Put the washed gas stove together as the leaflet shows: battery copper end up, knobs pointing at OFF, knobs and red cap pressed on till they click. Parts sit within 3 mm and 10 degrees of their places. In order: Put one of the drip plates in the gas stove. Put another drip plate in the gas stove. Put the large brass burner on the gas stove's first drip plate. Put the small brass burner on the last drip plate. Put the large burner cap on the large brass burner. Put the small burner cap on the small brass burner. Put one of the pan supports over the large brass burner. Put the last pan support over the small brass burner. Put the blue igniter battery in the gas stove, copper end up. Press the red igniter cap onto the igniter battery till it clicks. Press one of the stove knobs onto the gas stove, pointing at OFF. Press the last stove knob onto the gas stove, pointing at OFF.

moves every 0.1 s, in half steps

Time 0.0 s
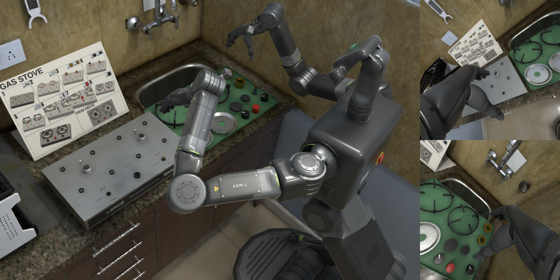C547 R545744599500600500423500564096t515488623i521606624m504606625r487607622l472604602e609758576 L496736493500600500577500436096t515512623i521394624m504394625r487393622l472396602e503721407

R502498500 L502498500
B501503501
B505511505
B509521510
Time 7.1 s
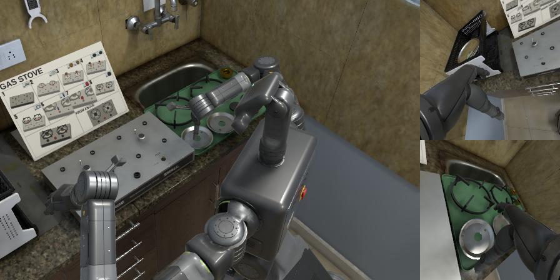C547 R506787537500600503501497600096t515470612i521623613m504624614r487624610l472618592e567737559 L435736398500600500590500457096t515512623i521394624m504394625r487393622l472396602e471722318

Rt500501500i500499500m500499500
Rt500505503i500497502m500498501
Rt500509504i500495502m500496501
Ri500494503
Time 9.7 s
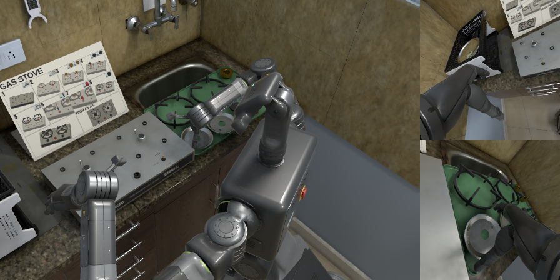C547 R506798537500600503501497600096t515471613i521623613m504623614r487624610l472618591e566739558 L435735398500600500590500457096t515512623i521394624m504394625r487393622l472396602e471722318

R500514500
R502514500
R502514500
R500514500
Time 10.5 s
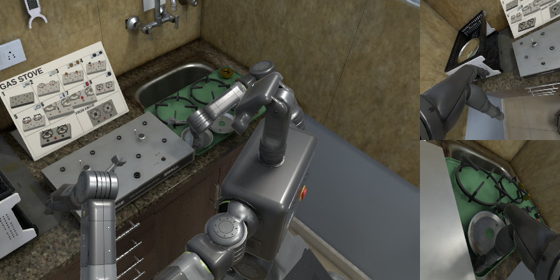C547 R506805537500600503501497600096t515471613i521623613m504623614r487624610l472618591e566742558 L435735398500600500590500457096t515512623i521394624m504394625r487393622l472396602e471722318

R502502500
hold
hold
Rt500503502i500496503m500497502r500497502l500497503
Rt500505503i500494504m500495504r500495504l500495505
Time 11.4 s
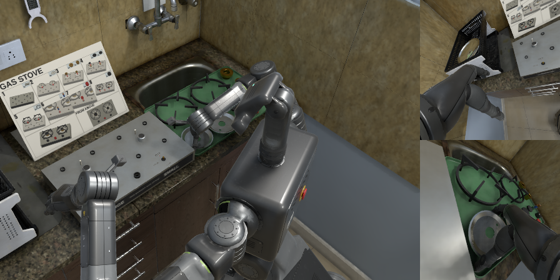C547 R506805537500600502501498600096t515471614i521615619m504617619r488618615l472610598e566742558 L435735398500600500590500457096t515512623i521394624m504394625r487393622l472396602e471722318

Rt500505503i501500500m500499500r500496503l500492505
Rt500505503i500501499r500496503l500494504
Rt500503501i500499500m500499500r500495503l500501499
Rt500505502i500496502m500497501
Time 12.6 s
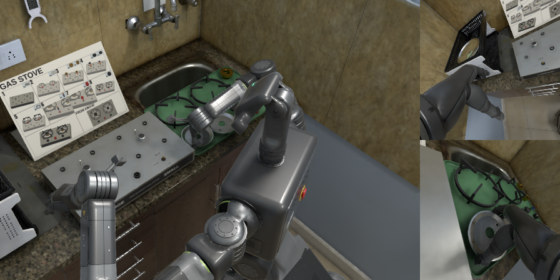C547 R506802537500600503501497600096t516480619i521613620m503615621r487611619l472605602e566740558 L435735398500600500590500457096t515512623i521394624m504394625r487393622l472396602e471722318

R498410496500498500500e498462506
R476412482500488500500e476452504
R453426466500476500500t497506502i500492503r501496501e450440498
R432448451500470498500e425434490
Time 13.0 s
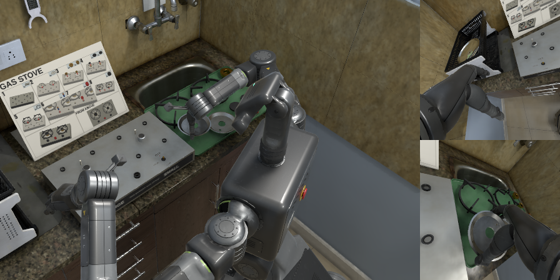C547 R501783533499600503492497600096t516480619i521613620m503615621r487611619l472605602e561730559 L435735398500600500590500457096t515512623i521394624m504394625r487393622l472396602e471722318

R417466444500468498500e414436481
R413480441500466500500e413456471
R413486439500466500500e421478470
R413490437500468500500e421490464
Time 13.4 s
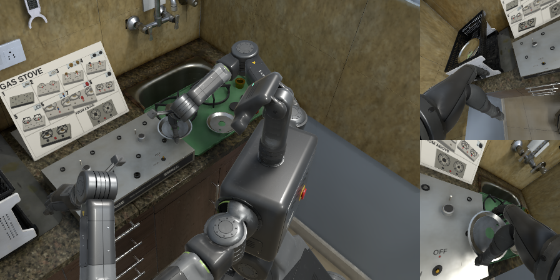C547 R485779523500600503471497596096t515479619i521613620m503615621r488611619l472605602e543720554 L435735398500600500590500457096t515512623i521394624m504394625r487393622l472396602e471722318

R413488439500468502500e429492463
R413488439500466502500e435494461
R415488438498466502500e441496461
R415488438498468502500e443494458
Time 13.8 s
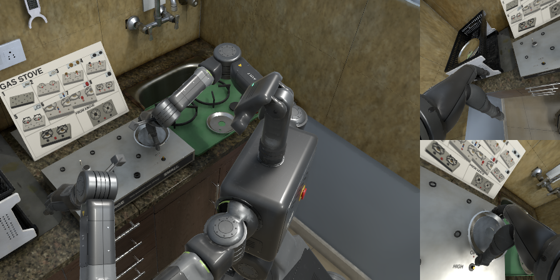C547 R463776508499600503446497584096t515479619i521613620m503615621r488611619l472605602e528719545 L435735398500600500590500457096t515512623i521394624m504394625r487393622l472396602e471722318

R415488440500468502500t497506501i499493502m501495501e447496458
R415488438500468502500
R415488438498468502500
R415490440498466502500
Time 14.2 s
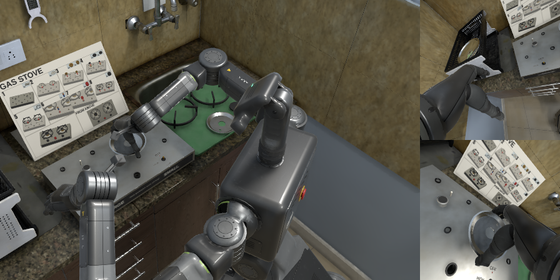C547 R444774494499600502428498569096t515480618i521613620m504615621r488611619l472605602e516718535 L435735398500600500590500457096t515512623i521394624m504394625r487393622l472396602e471722318

R415490440500466502500
R415492442500468502500
R417496442498470502500
R428504450498472502500
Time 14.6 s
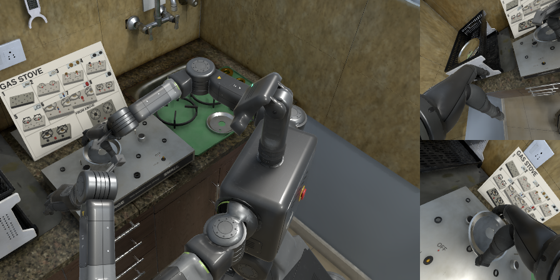C547 R428773483498600502415498552096t515480618i521613620m504615621r488611619l472605602e507720523 L435735398500600500590500457096t515512623i521394624m504394625r487393622l472396602e471722318

R440512457500476502500
R458522471500480502500
R475528482498486502500
R489528493498492502500
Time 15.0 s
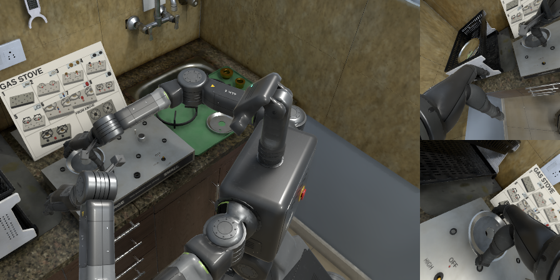C547 R415777474498600501407498536096t515480618i521613620m504615621r488611619l472605602e502724515 L435736398500600500590500457096t515512623i521394624m504394625r487393622l472396602e471722318

R498520500
R502510504e500500498
R502504502
R502500502
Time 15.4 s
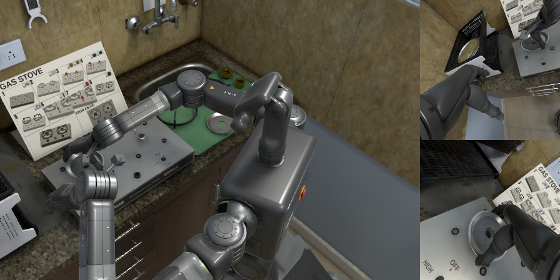C547 R415781474497600501406497535096t515480618i521613620m504615621r488611619l472605602e502725514 L435735398500600500590500457096t515512623i521394624m504394625r487393622l472396602e471721318

hold
Rt499505502
hold
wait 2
R504496502
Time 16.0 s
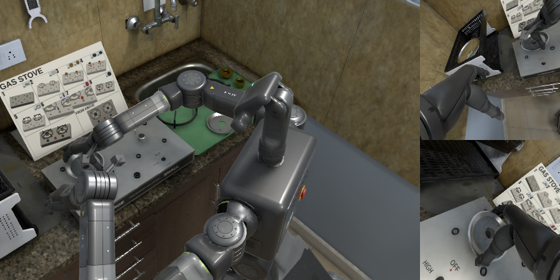C547 R415781474497600501406497535096t515479618i521612620m504614621r488611619l472605602e502725514 L435735398500600500590500457096t515512623i521394624m504394625r487393622l472396602e471721318

R506494502
hold
hold
hold
R502500500
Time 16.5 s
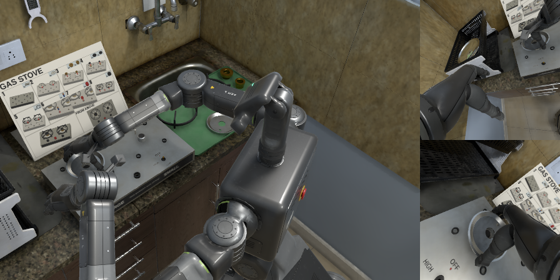C547 R415781474497600501406497535096t515479618i521612620m504614621r488611619l472605602e502725515 L435735398500600500590500457096t515512623i521394624m504394625r487393622l472396602e471721318

R500502500498500500500
R500504500
R502506502
R504506502
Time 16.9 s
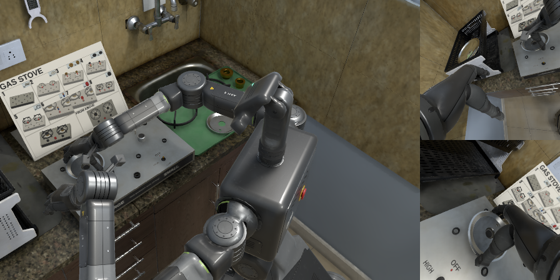C547 R415782474497600500406498535096t515479618i521612620m504614621r488611619l472605602e502726515 L435735398500600500590500457096t515512623i521394624m504394625r487393622l472396602e471721318

R504508502
R502508500
R502508500m500496501r501495502
R502506500
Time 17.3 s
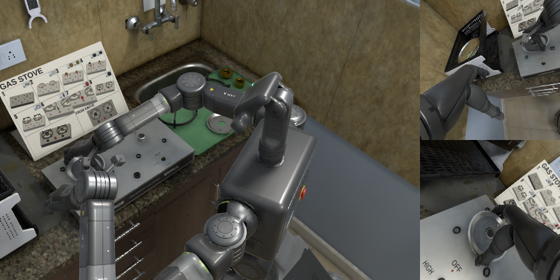C547 R415785474497600500406498535096t515479618i521612620m504614621r488611620l472605602e502727514 L435735398500600500590500457096t515512623i521394624m504394625r487393622l472396602e471721318

R504506502
R504508502
R502508502
R502506502
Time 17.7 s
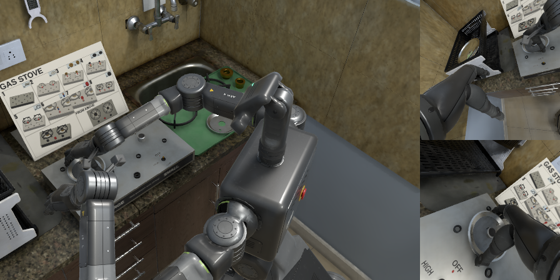C547 R415787474497600500406498535096t515479618i521612620m504614621r488610620l472605602e502729514 L435735398500600500590500457096t515512623i521394624m504394625r487393622l472396602e471721318

R502506500
R502508500
R502508500
R504504502
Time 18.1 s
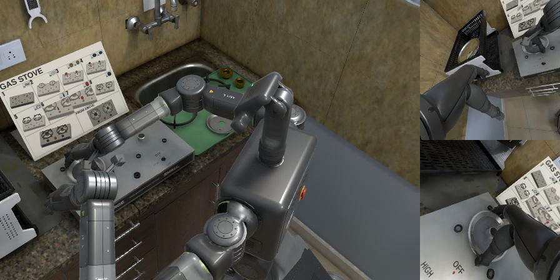C547 R415788474497600500406498535096t515479618i521612620m504614621r488611620l472605602e502730514 L435735398500600500590500457096t515512623i521394624m504394625r487393622l472396602e471721318

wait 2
Rt499504502i500495502m500497501r500496501
Rt500501500i500498500m500499500r500499500
R504500500t500500499i500501500m500501500r500501500
R504498500t500499499i500502499m500502499r500502499l500502499
R504496500t500498499i500502499m500502498r500502499l500503498
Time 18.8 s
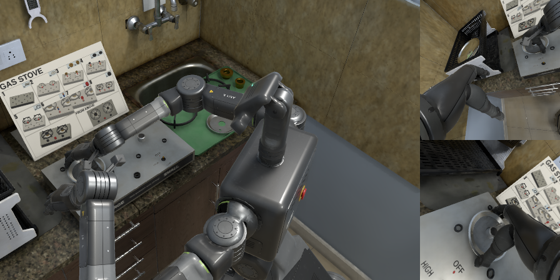C547 R415788474497600500406498535096t516478617i521614619m504616621r488612619l471605602e502730514 L435736398500600500590500457096t515512623i521394624m504394625r487393622l472396602e471722318

R504490502t499497499i500502498m500502498r500502498l500504497
R511470507500496500500t501494496i500505496m500505496r500507495l500507495
R523452516500492500500t499494496i500507495m500507495r500507495l500511491
R551454538500488500500r500508494e535468565
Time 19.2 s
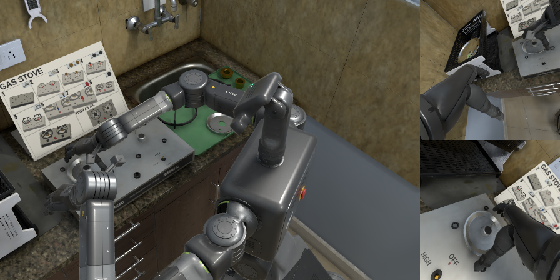C547 R417783475498600500405498533096t516471614i521619615m504621616r487618615l472612596e504727518 L435736398500600500590500457096t515512623i521394624m504394625r487393622l472396602e471721318

R577466556500484500500r500506496e557472590
R592480567500482500500r500504497l499503497e574484598
R596490569498480500500e584492594
R596500567500480498500i500501500e589496585
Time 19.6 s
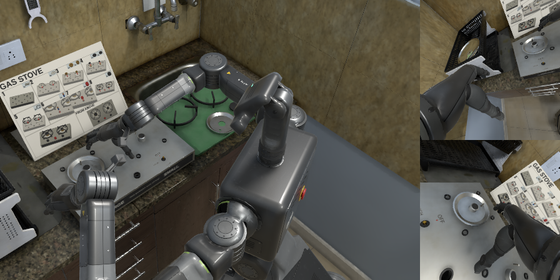C547 R434779488497600500402497520096t515470613i521622614m504624614r487624611l471618591e519723537 L435735398500600500590500457096t515512623i521394624m504394625r487393622l472396602e471722318

R594500567500482498500e594498577
R596500567500482498500e602498570
R596502569500480498500e611500563
R596502569500480500500e615498553
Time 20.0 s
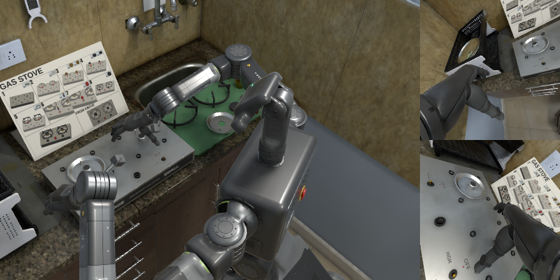C547 R457779504497600500400497505096t515470613i521623614m504624614r487624610l471618591e540723552 L435735398500600500590500457096t515512623i521394624m504394625r487393622l472396602e471722318

R596502569500480500500
R594502567500482498500
R594498567500482498500
R594500567500480498500
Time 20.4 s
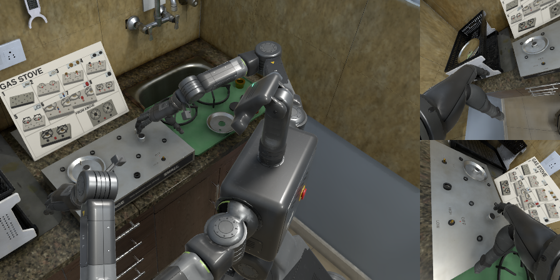C547 R474779516497600499400497493096t515470613i521623614m504624614r487624610l471618591e566723560 L435735398500600500590500457096t515512623i521394624m504394625r487393622l472396602e471722318

R594500567500480500500
R594500567500482500500
R592502567500482498500
R592502567500480498500
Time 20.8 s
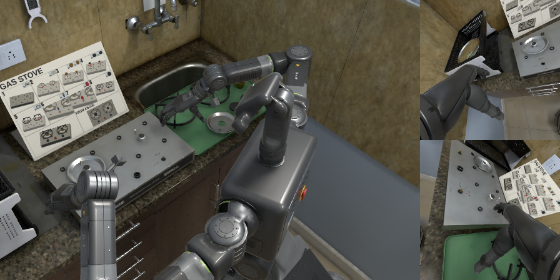C547 R494780530497600499402497479096t515470613i521623614m504624614r487624610l471618591e593724559 L435735398500600500590500457096t515512623i521394624m504394625r487393622l472396602e471722318

R589502565500480500500
R592502567500480500500
R592502567500480498500
R590504567500482498500
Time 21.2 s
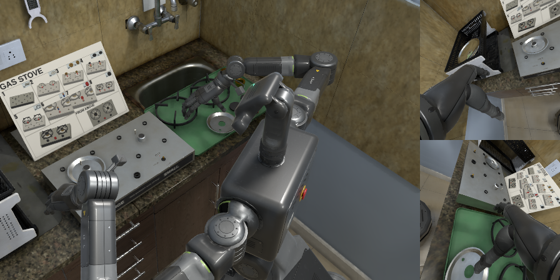C547 R514780544497600499406497465096t515470613i521623614m504624614r487624610l471618591e613724551 L435735398500600500590500457096t515512623i521394624m504394625r487393622l472396602e471722318

R587510563500482500500e560506467
R577518556502482500500e544510474
R562524547502484500500
R541530531500488498500
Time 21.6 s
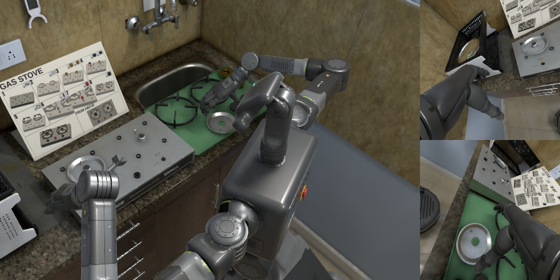C547 R532785557496600499412496453096t515470613i521623614m504624614r487624610l471618591e623726545 L435735398500600500590500457096t515512623i521394624m504394625r487393622l472396602e471722318

R521532516500492498500
R506520506
R500506502
hold
hold
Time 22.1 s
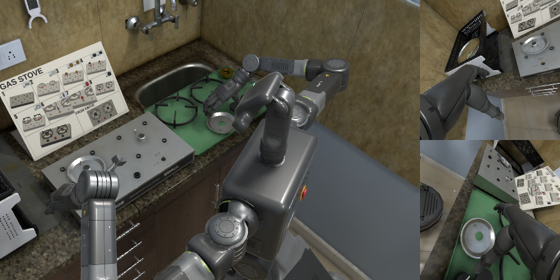C547 R533788558497600498413497451096t515470613i521623614m504624614r487624610l471618591e624725545 L435735398500600500590500457096t515512623i521394624m504394625r487393622l472396602e471722318

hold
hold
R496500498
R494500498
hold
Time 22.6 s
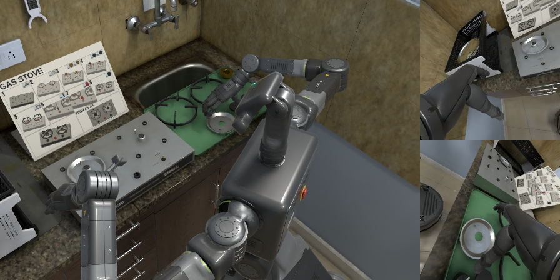C547 R533788558497600498413497451096t515470613i521623614m504624614r487624610l471618591e623725545 L435735398500600500590500457096t515512623i521394624m504394625r487393622l472396602e471722318

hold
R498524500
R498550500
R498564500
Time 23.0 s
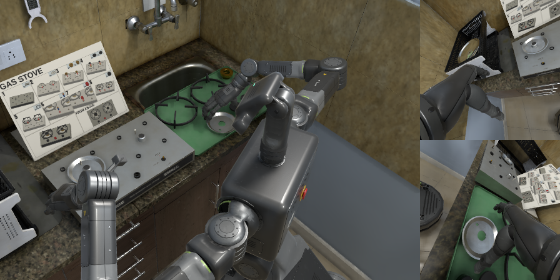C547 R533795558497600498413497451096t515470613i521623614m504624614r487624610l471618591e622725546 L435735398500600500590500457096t515512623i521394624m504394625r487393622l472396602e471722318

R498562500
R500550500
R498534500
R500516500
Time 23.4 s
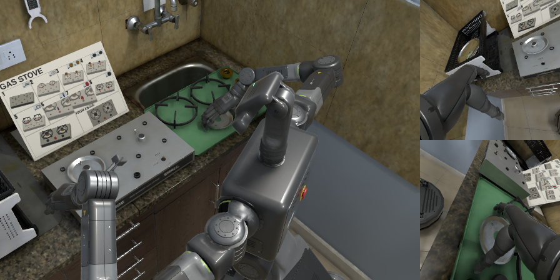C547 R533805558497600498413497451096t515470613i521623614m504624614r487624610l471618591e618725548 L435735398500600500590500457096t515512623i521394624m504394625r487393622l472396602e471722318

hold
hold
R498498500
R498496500
R498474500500500498500
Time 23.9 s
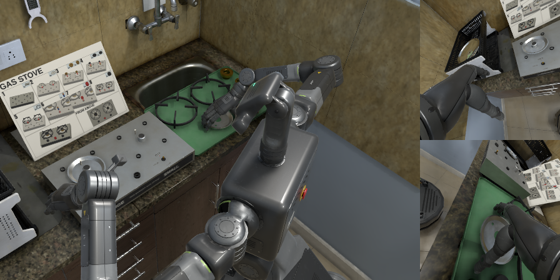C547 R533805558497600498413497451096t515470613i521623614m504624614r487624610l471618591e618725548 L435735398500600500590500457096t515512623i521394624m504394625r487393622l472396602e471722318

R498450500502500498500
R498432498502500498500
R500428498502500496500e517506491
R500438500
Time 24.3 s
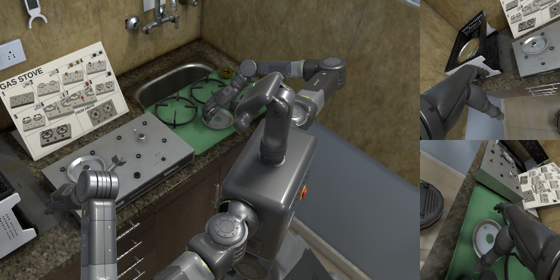C547 R533792558499600500413499451096t515470613i521623614m504624614r487624610l471618591e622725546 L435735398500600500590500457096t515512623i521394624m504394625r487393622l472396602e471722318

R498454500
R498476500500500498500
R498492500
hold
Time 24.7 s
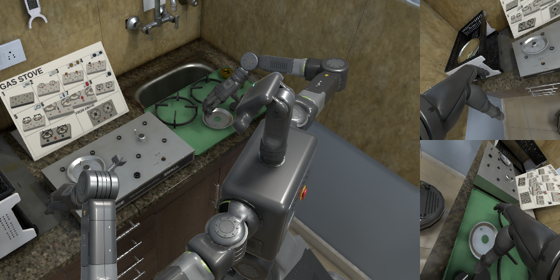C547 R533786558500600500413500451096t515470613i521623614m504624614r487624610l471618591e623726546 L435735398500600500590500457096t515512623i521394624m504394625r487393622l472396602e471722318

hold
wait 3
R496502504500498500500
R493506509
R491510509500496502500
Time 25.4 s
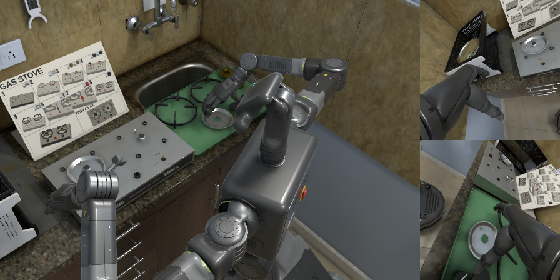C547 R532787559500600500413500450096t515470613i521623614m504624614r487624610l471618591e621725546 L435735398500600500590500457096t515512623i521394624m504394625r487393622l472396602e471722318

R493510509
R493510511498498500500
R493510509498496500500
R493510509
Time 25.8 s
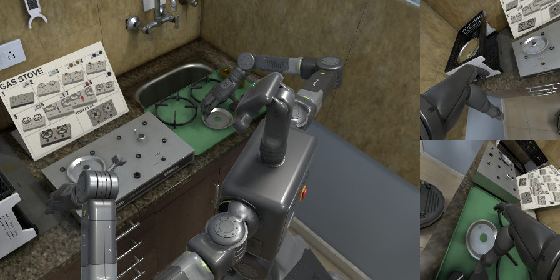C547 R531790561499600499415499448096t515470613i521623614m504624614r487624610l471618591e619725548 L435735398500600500590500457096t515512623i521394624m504394625r487393622l472396602e471722318

R493508509500496502500
R493508509
R493510509500498500500
R495512508500496500500
